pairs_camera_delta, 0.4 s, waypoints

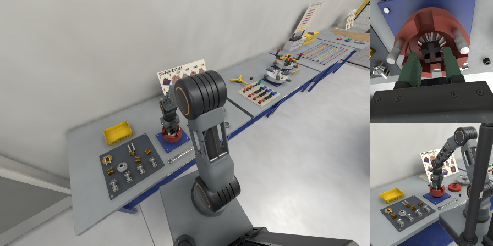R -84 33 756, -1 63 78, 82 -44 36, 38. Base. Camera 1564, 0 -63 -77

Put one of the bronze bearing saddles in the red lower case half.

position x=-110 y=+84 z=-52 rotation rx=-0.1 ry=-11.4 rz=-14.3 | base forward=+0 left=+0 turn_left=+0.0
